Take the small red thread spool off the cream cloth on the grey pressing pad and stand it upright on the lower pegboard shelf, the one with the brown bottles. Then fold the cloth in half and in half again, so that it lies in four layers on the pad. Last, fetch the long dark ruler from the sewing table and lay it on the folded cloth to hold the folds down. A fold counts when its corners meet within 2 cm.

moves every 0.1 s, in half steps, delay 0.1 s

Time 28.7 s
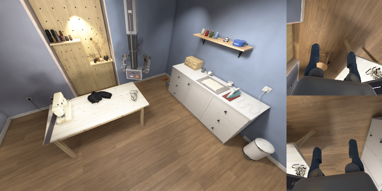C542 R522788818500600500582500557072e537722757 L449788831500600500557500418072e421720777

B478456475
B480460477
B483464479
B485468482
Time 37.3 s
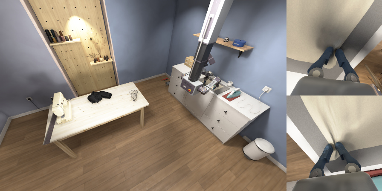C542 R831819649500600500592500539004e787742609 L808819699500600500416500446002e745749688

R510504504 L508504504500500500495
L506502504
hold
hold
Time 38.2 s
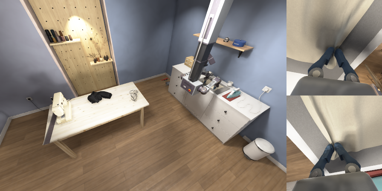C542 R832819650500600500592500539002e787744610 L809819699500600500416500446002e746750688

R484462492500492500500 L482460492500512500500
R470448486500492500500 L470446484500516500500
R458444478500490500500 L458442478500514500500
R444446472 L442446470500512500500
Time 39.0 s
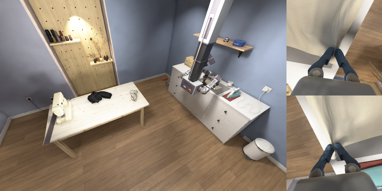C542 R819806643501600500589499545002e781726597 L795805692501600501411501455002e732727689

R422464462 L422464460
R432468466498500504500 L438466468498500504500
R452474476 L460470480498500506500
R486484492496500508500 L496474500496500508500
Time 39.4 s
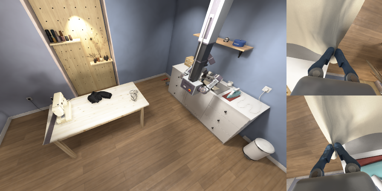C542 R807800637500600500589500545002e777719589 L783800686500600500411500455002e724720691

R518494510496500510500 L530480516494500510500
R542504522494500512500 L552486526494500510500
R550508526496500510500 L558490528496500510500
R542508522496500508500 L544494522498500508500
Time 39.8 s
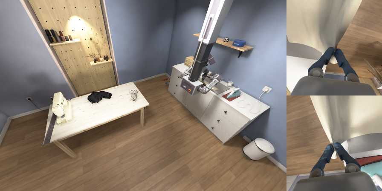C542 R810799638495600497589506545002e778722594 L787796688495600497411494455002e729724688

R528506514 L528498514
L514500508
L506500504
R502500500
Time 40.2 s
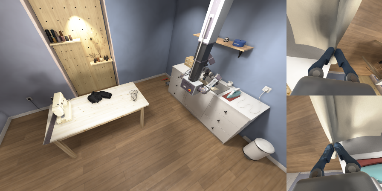C542 R814800641492600496589509545002e779724598 L792796691492600496411491455002e733727687

hold
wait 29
R504502502 L504502504
R510504508 L510504508
R524508518 L526510518
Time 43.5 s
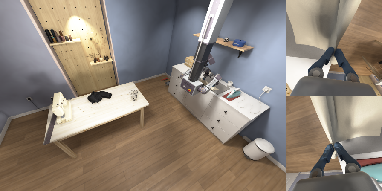C542 R815800641493600496589508545002e779725599 L792796691492600496411491455002e733728687

R540512528500500502500 L542514530498500502500
R554516536 L558520540500500500500
R562520542 L566526546500500498500
R564524542502498494500 L566534544504500490500
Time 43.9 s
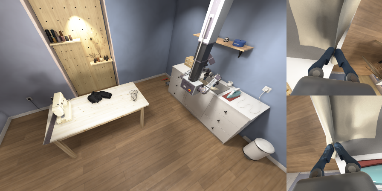C542 R821802645491600496589510545002e781731606 L799798696491600496411490455002e740737687

R564528540504498488500 L562542538508500484500
R562530536508500482500 L556546532510500480500
R556532532510500478500 L548546528512500480500
R548528526510500480500 L540540520508500484500
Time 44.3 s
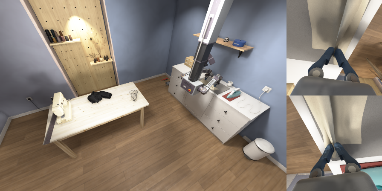C542 R831806651497600498589504545002e783740613 L809805702498600499411498455002e745747687

R536524518508500486500 L530532516506500488500
R524518512 L520522510
R516512508504500496508 L512516506502500496510
R514512506504500494500 L510514506502500496508
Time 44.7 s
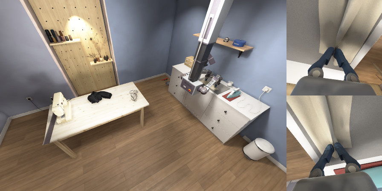C542 R836810655504600502589495546002e785744614 L813810704504600502411505455002e746752688

R516514508504500490518 L514514508504500492518
R518516508506500488500 L518516510506500488500
R518518510506500488521 L520518510506500486520
R520518510506500486500 L520520510506500486500
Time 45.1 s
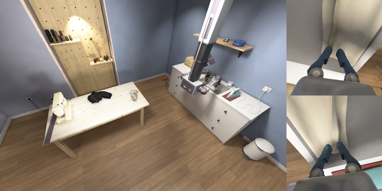C542 R839812656509600504589490545022e785745613 L816812705509600504411510455018e746753688

R518518510506500488509 L518518510506500488513
R514512508506500490500 L514514508
L508506504504500494500
R508502504504500494500 L508502504504500494500
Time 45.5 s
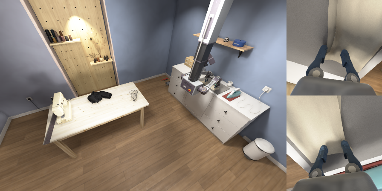C542 R842815657515599508588483545035e786746613 L818815707514599507412516455035e747754688

R512498506504500490500 L512498506504500492500
R524492512508500482500 L522496512506500486500
R532482516512502476506 L532492516510500480500
R526460512510502480500 L534480516510500480500
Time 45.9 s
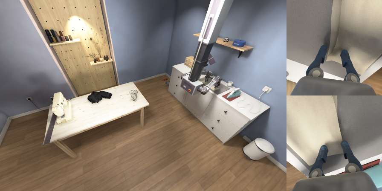C542 R844814658521597511586476544035e786745612 L821815708520598510413522456035e747754688

R508442504506506488515 L524464512508500482515
R486438494502514502500 L502446502504500492500
R468446484498526512512 L474436490498500504528
R454458476496534522500 L444436478490500518500
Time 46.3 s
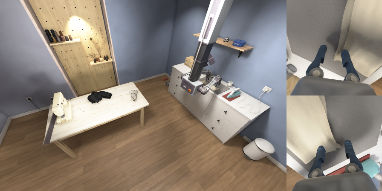C542 R845806659527595513587470539051e784739611 L824809710528595514415531457045e745749688

R448466472494540526513e488480496 L418442468486500530522
R444470472494542528500e490484498 L402448462482500536500
R442470472494544528510 L398454462482500538500
R442470472494544528500 L416464466484500532500
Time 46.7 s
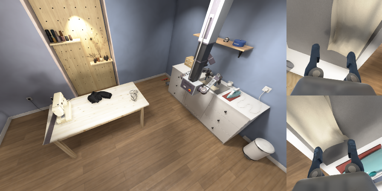C542 R837800655517598506596483520068e782736610 L811800705514599507412515455072e739736688

R444472474494542528500 L438474476488500526500
R454478478494534524500 L464484486492500516500
R466484484496524518500 L482492492
R480492490498514512500
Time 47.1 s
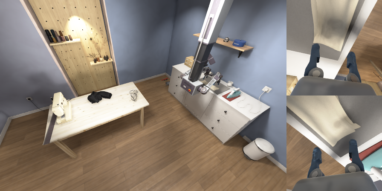C542 R829796651504600501600496499072e781733609 L802795701501600501411502455072e736732688

hold
hold
hold
hold
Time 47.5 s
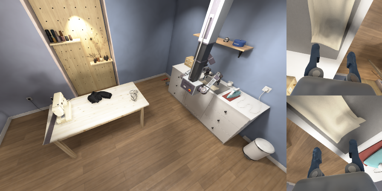C542 R827795650500600500600500495072e781733609 L801795701500600500411500455072e736732688

R504506500500500500481
R508512500500500498463
R516526502500500496500
R524538502502500494460
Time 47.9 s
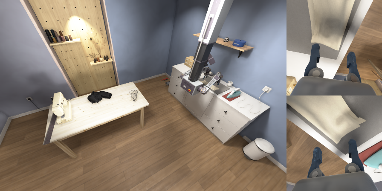C542 R828797650501600500600499495063e781734609 L801795701500600500411500455072e737732688

R530548504504500494460
R532552504504500492460
R532554504504500492461
R532554502504500492500
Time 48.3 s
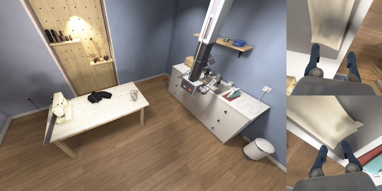C542 R833805650504600502600496495027e785738609 L801795701500600500411500455072e736732688

R526556502
R522558502502500494500
R512556502
R506550500
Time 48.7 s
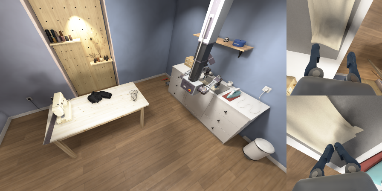C542 R837814651507600503600493495003e787744610 L801795701500600500411500455072e736732688

R502536500
R500522500
hold
R496504498
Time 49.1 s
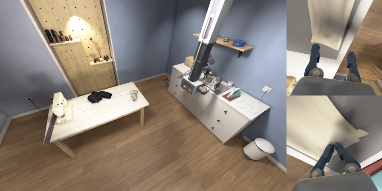C542 R837819651508600503600493495003e788746610 L801795701500600500411500455072e737732688

R492502494
R488500490
R484500488
R482500486
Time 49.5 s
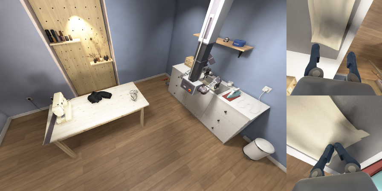C542 R835819650508600503600492495003e789744608 L801795701500600500411500455072e737732688

R482500486
R480500486
R482500486
R482500486e506492478
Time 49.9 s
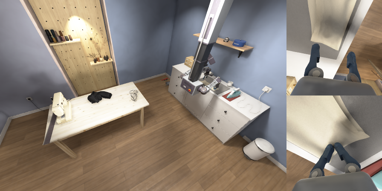C542 R833819647508600504600492495003e789741604 L801795701500600500411500455072e736732688

R486500490
R490498492
R494492496
R498480498500500500518
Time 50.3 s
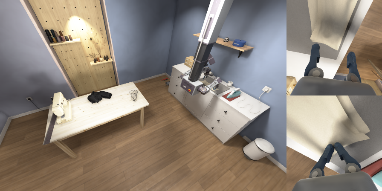C542 R831819646508600503600492495003e790740602 L801795701500600500411500455072e736732688

R500460500
R498440502500500502540
R494426506498500504540
R490420512496500508540
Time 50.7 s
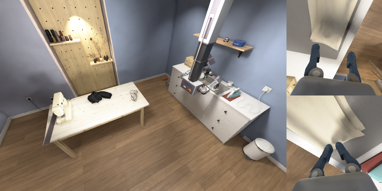C542 R830811646507600503600493495016e787736602 L801795701500600500411500455072e736732688

R486420518496500510540
R484424520496500510540
R484438518496500510538
R488456514
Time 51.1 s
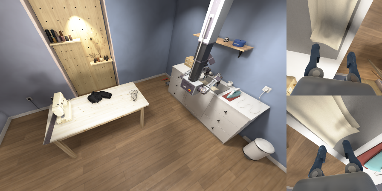C542 R828798649502600501600498495052e782733607 L801795701500600500411500455072e736732688

R492476508
R496490504498500502500
hold
R500500500
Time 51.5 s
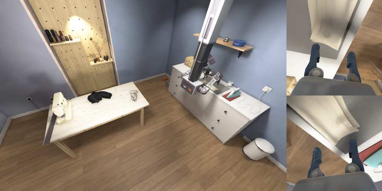C542 R827795650500600500600500495072e780733609 L801795701500600500411500455072e736732688

hold
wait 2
B500500501
B500500508
B500500522
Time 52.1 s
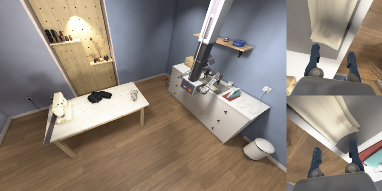C542 R827795651500600500600500496072e781733610 L801795701500600500411500454072e736732688

B500500539
B500500553
B500500564
B500500571
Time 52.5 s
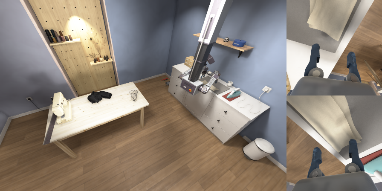C542 R822795668500600500600500510072e782733621 L789795715500600500418500442072e726732692

B500500573
B500500571
B500500565
B500500556
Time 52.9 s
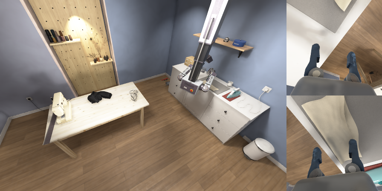C542 R810795692500600500596500530072e780733637 L768795730500600500432500427072e712732696

L500500500 B500500543
B500500527
hold
hold
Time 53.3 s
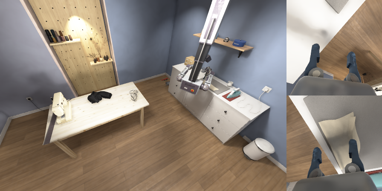C542 R803795701500600500592500538072e778733644 L758795736500600500439500421072e705732696

R502500500500500500497 B500500500
R500500500500502500500
R498502502500508500494
R500506504500518500500
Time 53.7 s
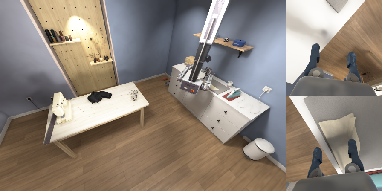C542 R803795701500600500593500537066e778733644 L758795736500600500439500421072e705732696

R502510506500528500496
R502514508500538500500
R502516510500544500497
R502516510500546500500
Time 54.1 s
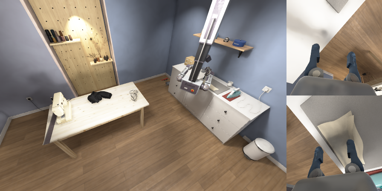C542 R803797702500600500598500520059e779736646 L758795736500600500439500421072e705732696

R502516510500548500496
R500516510500548500500
R500518510500548500497
R502518510500548500500
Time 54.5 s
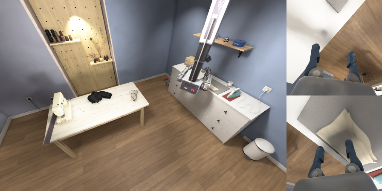C542 R804800704500600500600500493052e778739648 L758795736500600500439500421072e705732696

R502518512500548500497
R502516512500550500500
R502516512500548500496
R502516510500548500500
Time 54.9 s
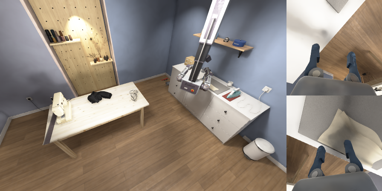C542 R804803705500600500594500466045e777744651 L758795736500600500439500421072e705732696

R502516510500548500496e490534520
R502518510500548500500e490538520
R502518510500548500497
R502518510500548500500
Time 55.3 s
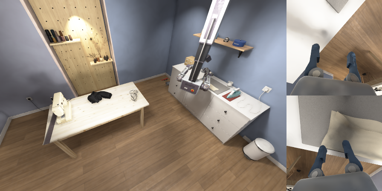C542 R804805707500600500582500442039e776749654 L758795736500600500439500421072e705732696

R502516510500548500497
R502516512500548500500
R502516512500548500500
R502520510500546500500
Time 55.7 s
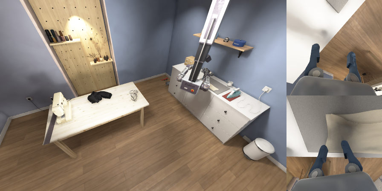C542 R805808709500600500563500423036e775754656 L758795736500600500439500421072e705732696

R502524510500542498500
R502536508500532498500
R500546506500522500500
R500548502
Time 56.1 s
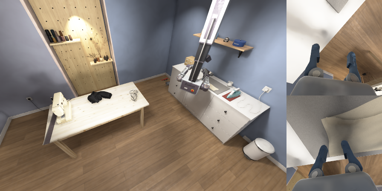C542 R805813710500600499547499411036e774759658 L758795736500600500439500421072e705732696

R500542500
R500528500
R500516500
hold
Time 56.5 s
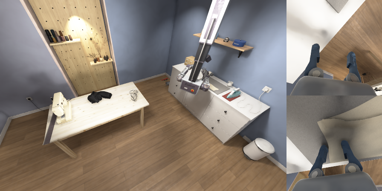C542 R805818710499600500545500411036e775762658 L758795736500600500439500421072e705732696

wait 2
R500502502500500500496
R500502504500500500494
R498502504
R498502504
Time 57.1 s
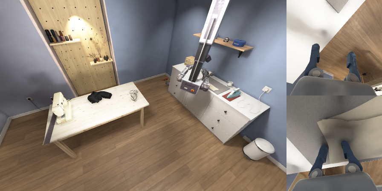C542 R805819710500600499545499410032e774762658 L758795736500600500439500421072e705732696

R498502502502498500490
R500502496502500500490
R504504492502500500490e500506498
R504504490500500500490
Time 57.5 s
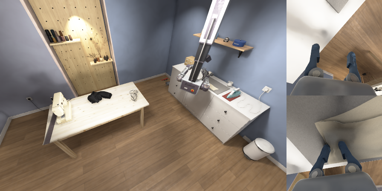C542 R805819710500600500545500411018e775762658 L758795736500600500439500421072e705732696

R504504490
R504504492500500500495e506492494
R506504490500500500495
R504502490
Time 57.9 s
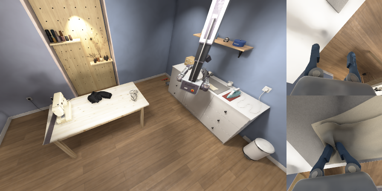C542 R805819709500600500545500411003e775762658 L758795736500600500439500421072e705732696

hold
R502502496
hold
hold
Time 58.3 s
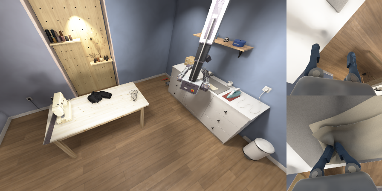C542 R806819708500600500545500411002e776762657 L758795736500600500439500421072e705732696

hold
R502498496e506490496
R502492496e510482494
R504474492e514464488
R508456486e520448480
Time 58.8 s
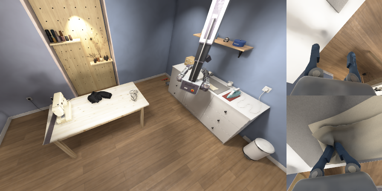C542 R806819707500600500545500411002e777759656 L758795736500600500439500421072e705732696

R510436478504500502500e532430466
R516426468506500504500e542416450
R520422460510500506500e556410430
R522422454514500508500
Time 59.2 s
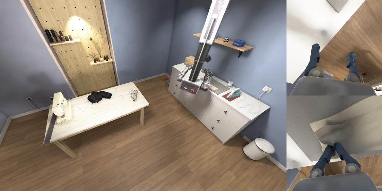C542 R808809704499600502545502411002e783747650 L758795736500600500439500421072e705732696

R524426448518500510500
R526430444520500510500e566436394
R530442436522500512500
R532452430524500512500
